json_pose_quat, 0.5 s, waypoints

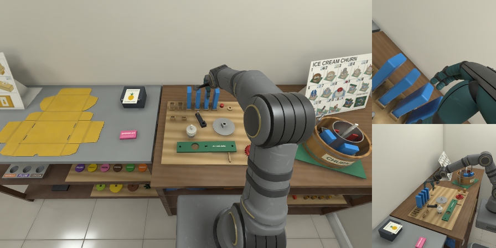R 609 60 1032, 13 0 -99, 99 2 13, 65, tips 13 0 104, 20 78 105, 5 78 105. Base. Head 0 52. Camera 15 159 1542, 61 0 -79, 0 -100 0
{"arm": {"position": [0.609, 0.060, 1.032], "rotation": [0.046, 0.698, 0.713, 0.048], "gripper": 0.065, "thumb": [0.013, 0.000, 0.104], "index": [0.020, 0.078, 0.105], "middle": [0.005, 0.078, 0.105]}, "base": [0.000, 0.000, 0.000], "head": [-0.001, 0.909]}

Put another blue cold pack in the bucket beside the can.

{"arm": {"position": [0.673, 0.143, 1.021], "rotation": [0.048, 0.707, 0.704, 0.053], "thumb": [0.013, 0.000, 0.105], "middle": [0.005, 0.079, 0.105]}, "head": [-0.003, 0.908]}
